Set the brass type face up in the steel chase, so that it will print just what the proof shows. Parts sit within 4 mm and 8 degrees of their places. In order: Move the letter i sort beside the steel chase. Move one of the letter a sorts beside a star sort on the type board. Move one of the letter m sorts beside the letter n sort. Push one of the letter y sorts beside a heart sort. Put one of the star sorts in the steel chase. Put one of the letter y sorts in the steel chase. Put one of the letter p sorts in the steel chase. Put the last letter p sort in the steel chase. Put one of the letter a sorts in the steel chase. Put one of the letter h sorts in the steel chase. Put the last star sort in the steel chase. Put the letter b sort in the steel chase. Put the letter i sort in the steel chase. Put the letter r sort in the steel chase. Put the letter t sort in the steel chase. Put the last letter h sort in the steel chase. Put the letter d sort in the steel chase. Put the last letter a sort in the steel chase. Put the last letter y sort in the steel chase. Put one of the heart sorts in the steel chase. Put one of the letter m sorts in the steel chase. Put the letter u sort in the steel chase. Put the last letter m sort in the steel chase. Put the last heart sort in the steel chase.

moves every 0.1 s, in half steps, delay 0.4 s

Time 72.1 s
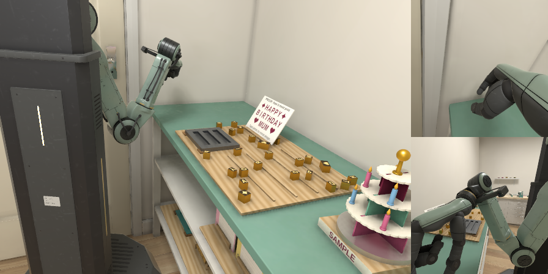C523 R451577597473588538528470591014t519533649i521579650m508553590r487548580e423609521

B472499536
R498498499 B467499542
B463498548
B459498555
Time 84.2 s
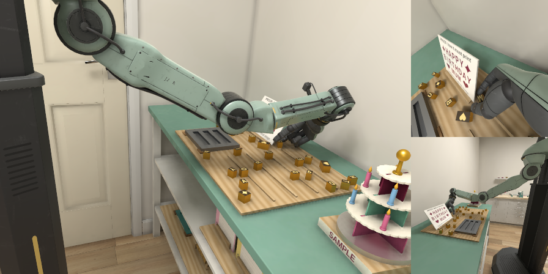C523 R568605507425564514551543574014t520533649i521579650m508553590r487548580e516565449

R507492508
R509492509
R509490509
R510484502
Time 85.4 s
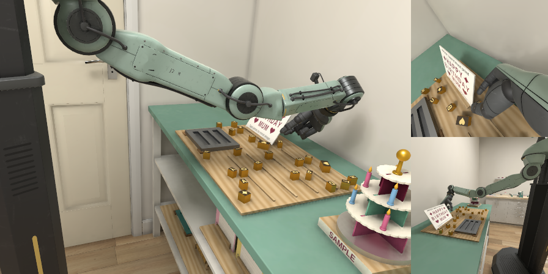C523 R574596508424564514551544574014t520533649i521579650m508553590r487548580e522553451

hold
R501500498502496496500t500499500i499501500
R501500498506490492500
R501498498510484487500
R500500496514478482500i500501500
R501500492521472477500
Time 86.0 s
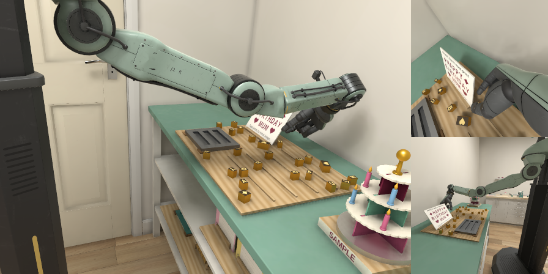C523 R574595508425564514550543575014t519533649i521579650m508553590r487548580e522553451

R501500492527466475500
R501502492529464476500
R500504491529468476500
R492514494522476481500
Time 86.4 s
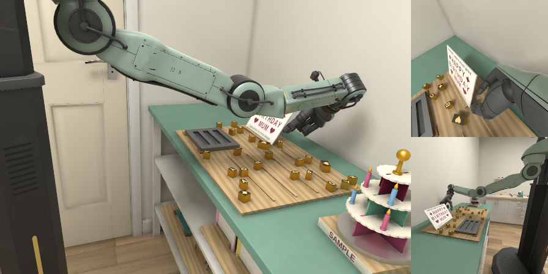C523 R575595507431572510543530585015t519532649i520580650m508553590r487548580e522554450

R486524498513486491500
R487520501508494497500
R491512500
R496504500
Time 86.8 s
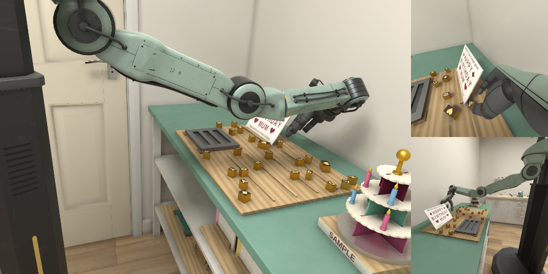C523 R576597505443582510523504597015t519532649i520580650m508553590r487548580e521556448

hold
R500502500
hold
R500500500
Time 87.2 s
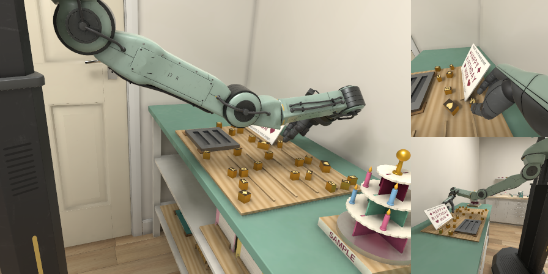C523 R573600505445583512519499598015t519532649i520580650m508553590r487548580e520559447

hold
hold
R493508501500502500500
R488518501500506500500
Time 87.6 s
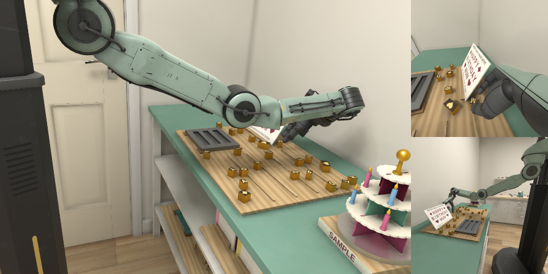C523 R573600505445583512519499598015t519532649i520580650m508553590r487548580e520559447

R486522502
R486520502500502500500t500503500i500499500
R490514502t500506500i500496501
R493508501
R497502501t500505500i500495500
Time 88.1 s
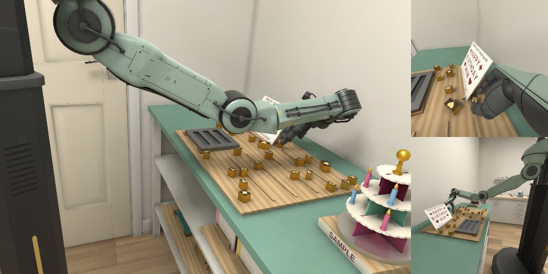C523 R572603506445583513521499598015t519532649i520580650m508553590r487548580e518563447

Rt500505500i501493500
Rt500502499i501496499
Rt500505498i501493498m500500498r500500499
Rt501509497i502490497m500499496r500500496
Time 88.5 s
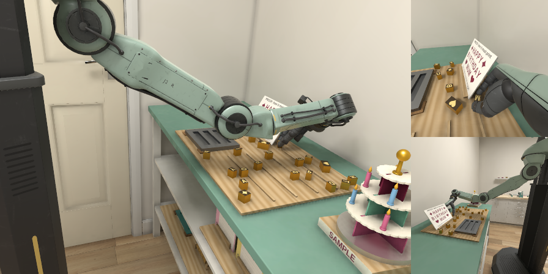C523 R570606506446583513522499598008t520537649i520577651m508553590r487548580e515567446

Rt501511497i501489497
Rt501511497m500500496r500500496
R501496498m500500496r500500497
R503490499m500500496r500500497
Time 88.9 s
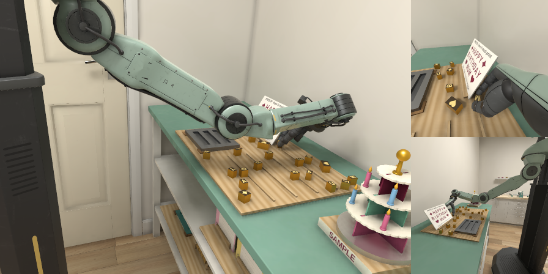C523 R570606506446583513522499598007t520538649i521574650m508553588r487548579e515567446

R509482500m500500496r500500497
R516476498498500499500m500500496r500501497
R525470503496498498500
R528470502496496500500m500500496r500501497
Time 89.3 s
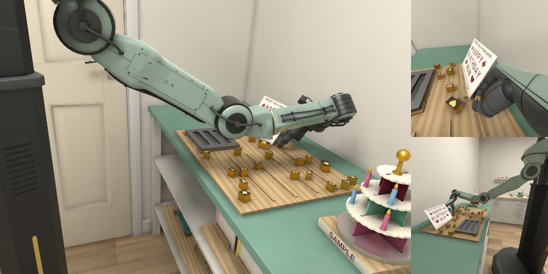C523 R570605506446583513522499598006t520538649i521574650m508552583r487548574e516567446

R514480484496496500500
R497494463496500500500
R484498453498506499500m500502498r500501498
R477490454503510499500
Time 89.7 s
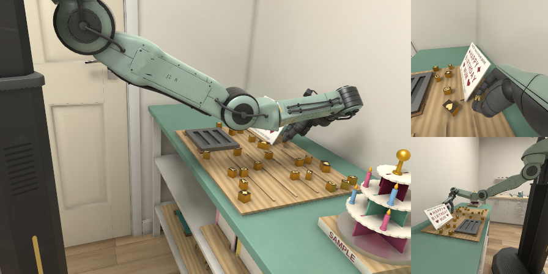C523 R574600506446583511521500598006t520538649i521574650m508552579r487549571e519561447

R471496458504510500500
R468514468505508502500r500501499
R471526481505506502500
R484528491
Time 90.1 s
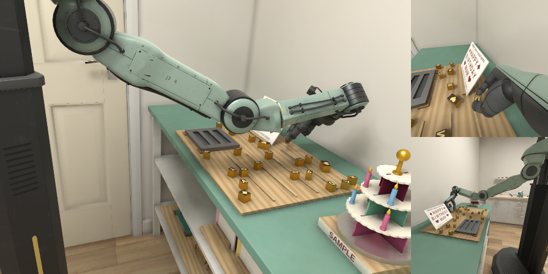C523 R572597497446584512524501597007t520538648i521574650m508554576r487550568e517566443

R495524498
R500514500
R500506500
hold
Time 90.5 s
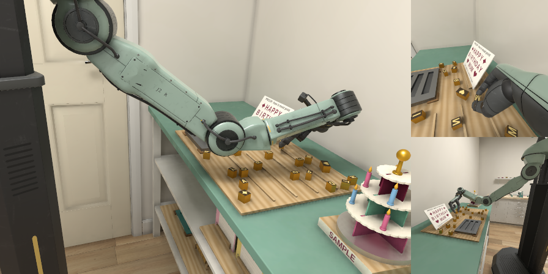C523 R567602492447583517529498596007t520538648i521574650m508554575r487551567e510577438

hold
hold
R499504502
R497508503498500499500
R497508503
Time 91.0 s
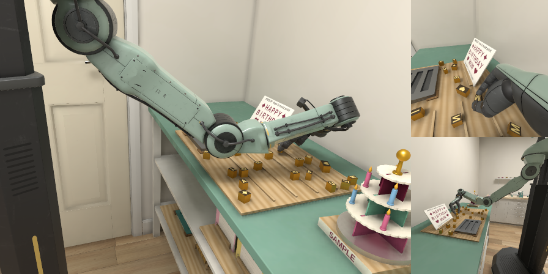C523 R567604492447583517528499596007t520538648i521574650m508554575r487551567e510577438

R499506502
R500504500
Rt501508498i501492498
R500502500t500503499i500497499
Rt500499500i500501500
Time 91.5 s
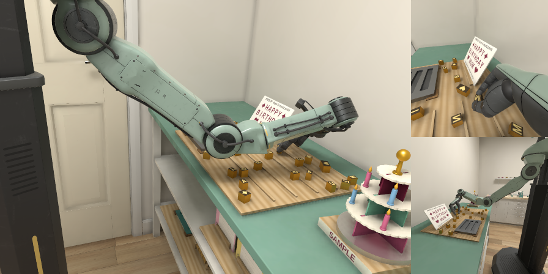C523 R566605493447583516528499596007t520538648i521574650m508554575r487551567e509578438

hold
Rt500499500i500501500
Rt500499500i500501500
Rt500497500i499503500
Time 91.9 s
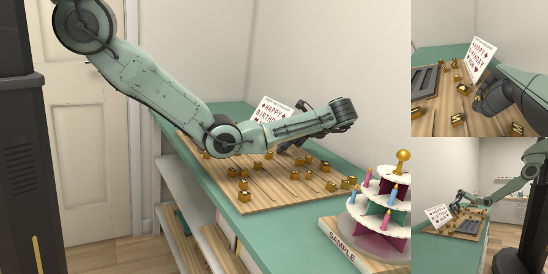C523 R566606493447583516528499596009t520537649i521575651m508554575r487551567e509578438

Rt500495500i499505500m500498503r500499504
Rt500496500m500500505r500498506
Rt500498500m500500507r500499508
Ri500500499m500498506r500499507
Rm500500504r500499506
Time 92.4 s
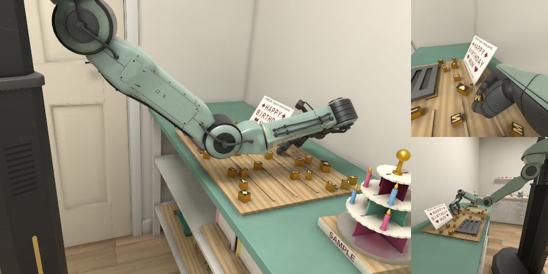C523 R566606493447583516528499596011t519535649i521577651m508554575r487551567e509578438

Rm500498505r500499504
hold
R500498500m499499504r500500501
Rr500500501
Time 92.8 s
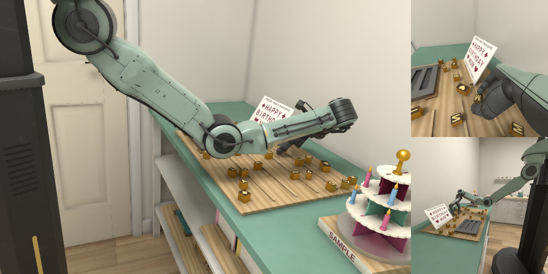C523 R566606493447583516528499596016t519532649i520581650m508553582r487550575e509578438

Rm500501502
Rm500501502
hold
R501498498
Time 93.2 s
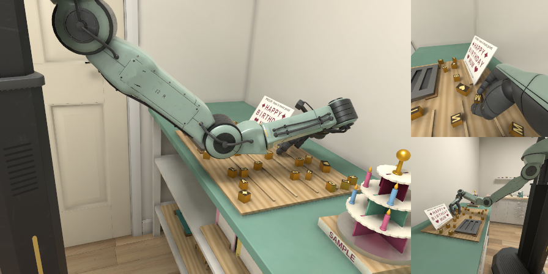C523 R566606493447583516528499596015t519532649i520581650m508551587r487549579e509578438

R505490498
R512480497500502500500t500498500i499502500
R525466498500504504500t500494500i499506500
R536460503500510511500t500491500i499509500
R542480523498524523500t500489500i499511500
R542504543499536537500t500489500i500511500
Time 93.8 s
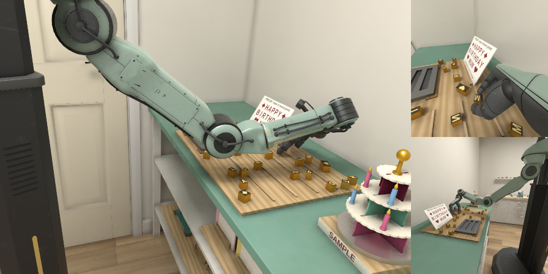C523 R567604492447583517529499596016t519532649i520581650m508552589r487549580e510576438

R539516550503542543500t500488500i500511500
R537518549504546544500t500488500i500511500
R536518547508548541500t500488500i500511500
R533518543511546538500t500488500i500511500
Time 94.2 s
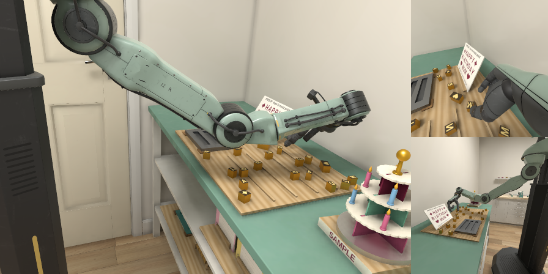C523 R575599496438575523541505591031t519522649i519591650m508552590r487549580e518565439

R527516536510540531500t500489500i500511500
R520514529509532524500t500489500i500511500
R513510519507522514500t500489500i500511500
R507506510503514508500t500490499i500510499
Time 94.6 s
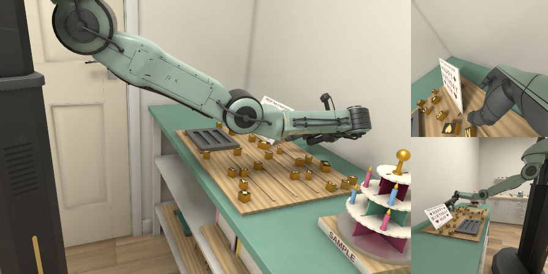C523 R582601508429551549565519574052t519507649i519605650m508552590r487549580e521560440

hold
R501500503502502501500
hold
hold
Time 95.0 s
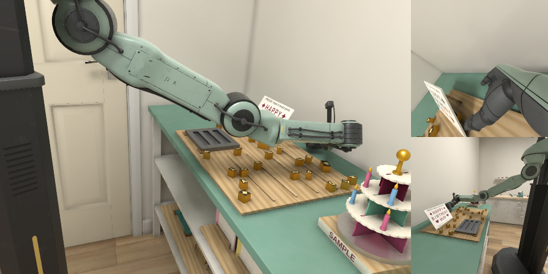C523 R586603514434536565575527561075t519492649i519620650m508552590r487549580e518564441

hold
hold
hold
hold
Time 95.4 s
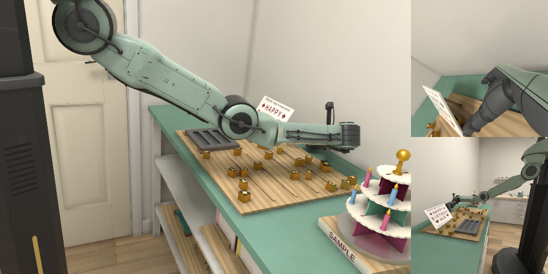C523 R587603514435535567576527560080t519488648i519622649m508552590r487549580e518565441

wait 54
R503502508500502496500
R508504517501502492500
R507502529501500487500
R501498542501498483500
R486496560500492480500
R474492572499486478500
R467488573499482478500
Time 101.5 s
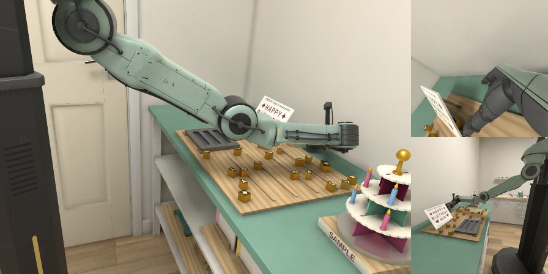C523 R588604517437538568577524559080t519488648i519622649m508552590r487549580e518564442

R468488567500482480500
R476490553500486485500
R485496537500490489500
R490508522
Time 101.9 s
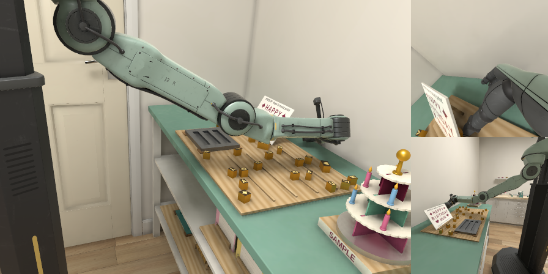C523 R584603530438548562575511566080t519488648i519622649m508552590r487549580e516564450

R491516511
R492520507
R492520507
R493516506
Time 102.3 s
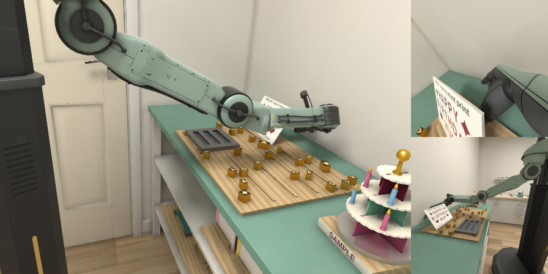C523 R579602541437554556569504573080t519488648i519622649m508552590r487549580e516561456

R494512504
R494506504
R492504503
R490502502
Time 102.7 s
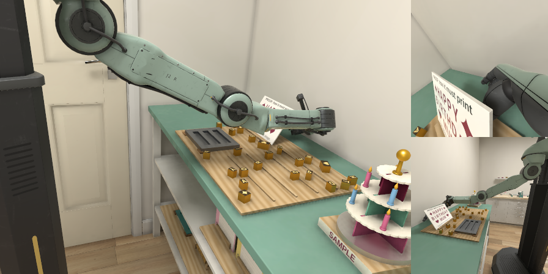C523 R577606542437554556569504573080t519488648i519622649m508552590r487549580e515562456

R490504502
hold
R498500499
R500500496
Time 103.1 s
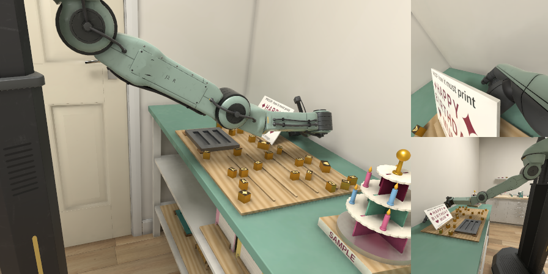C523 R576608543437554556569504573080t519488648i519622649m508552590r487549580e513565456

R501500494
R502500490
R504500486
R506500481
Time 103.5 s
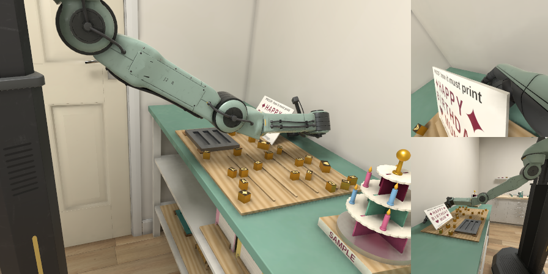C523 R575608543437554556569504573080t519488648i519622649m508552590r487549580e512567456

R508500477
R507500475
R507500475
R507500475
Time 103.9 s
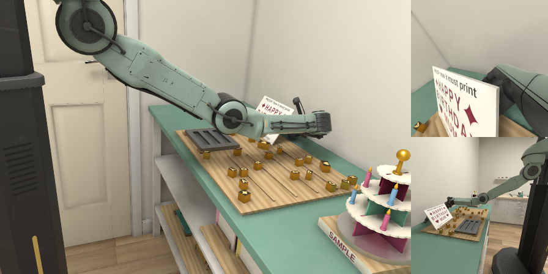C523 R576608541437554556569504572079t519489648i519622649m508552590r487549580e513567454

R506498476t500498499
R508500477
R509500475
R507500475t500497499
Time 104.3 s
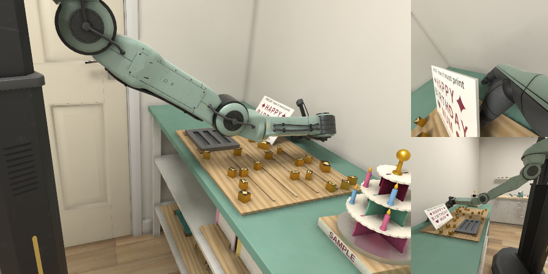C523 R577608536437554557569504572079t519489648i519622649m508552590r487549580e513567452

R506500476
R507500475t500496499
R507500475t499495498
R505500480t499494498
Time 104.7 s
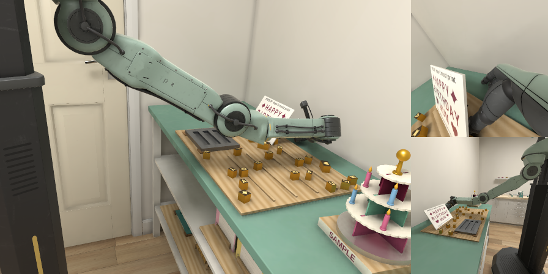C523 R579608530437554557569504572078t520490648i519622649m508552590r487549580e515567449

R502498486t499494498
hold
hold
R502498501t500501501
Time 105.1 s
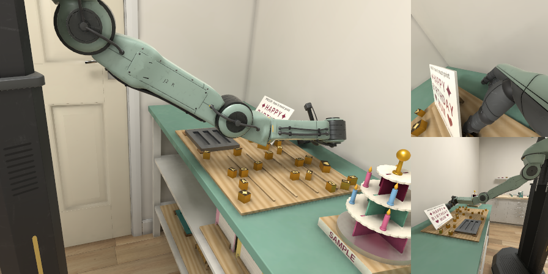C523 R581608525437554557569504572077t520491648i519622649m508552590r487549580e516566447

R504496502
R505492502t500503501
R505490502
R504490500
